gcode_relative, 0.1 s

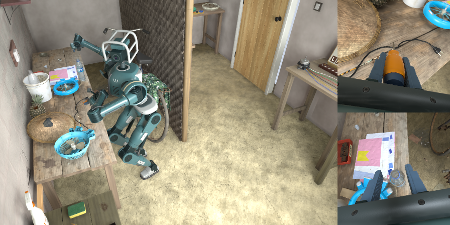R 179 -727 335, 0 -70 -72, -100 -1 1, 45. L 317 -140 149, 51 -66 -55, -79 -62 0, 30. Base. Camera 643 1626 1349, -41 -67 -62, -85 53 -1

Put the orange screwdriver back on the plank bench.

T2 G91 G1 X-5.1 Y-2.5 Z-13.4 A-0.5 B0.2 C-0.3 S0.0
